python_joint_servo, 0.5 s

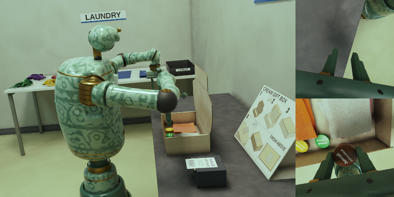R joints 89 22 -86 113 123 -117 130, 386 -49 127, -1 -2 -100, 0 -100 2, 48. L joints 105 82 -88 129 138 -119 -2, 348 353 197, 0 -1 -100, -100 0 0, 30. Torso joints 336. Base. Camera 300 -1398 638, -1 96 -27, 100 -2 -8
right.servo_j([1.558, 0.388, -1.498, 1.980, 2.153, -2.038, 2.267])
right.gripper.move(0.048)
left.servo_j([1.828, 1.431, -1.530, 2.259, 2.411, -2.083, -0.028])
left.gripper.move(0.030)
torso.move(0.336)
base.move(0.000, 0.000, 0.000)

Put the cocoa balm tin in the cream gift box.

right.servo_j([1.560, 0.115, -1.509, 1.742, 2.127, -2.025, 2.295])
right.gripper.move(0.042)
left.servo_j([1.824, 1.431, -1.532, 2.259, 2.404, -2.077, -0.032])
torso.move(0.338)
